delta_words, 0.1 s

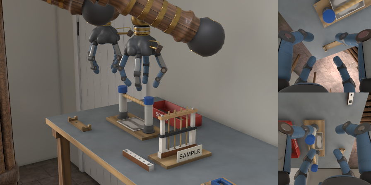R 9 442 1663, 0 100 0, -98 0 22, 80, tips 0 -50 179, 50 0 179, 0 50 178, -49 0 179. L -145 442 1909, 0 100 0, 78 0 -62, 79, tips 0 49 179, 50 0 179, 0 -49 179, -50 0 179. Base. Camera 676, 0 28 96, 100 0 0

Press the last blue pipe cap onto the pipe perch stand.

done
